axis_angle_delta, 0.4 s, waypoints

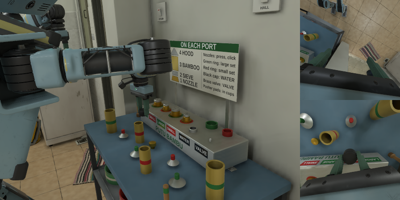R 511 -132 105, 1 0 -100, 9 100 0, 39. L 362 300 346, 0 1 -100, 0 100 0, 110. Base. Camera -90 -898 463, 61 73 -30, 75 -66 -7

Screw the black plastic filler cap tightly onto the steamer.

right position: 0.8 -11.6 2.2; rotation: -0.01 0.02 1.00 9.3; gripper: 0.0
left position: 0.0 0.0 0.0; rotation: -0.90 0.42 0.12 0.4
base: 0.0 0.0 0.0
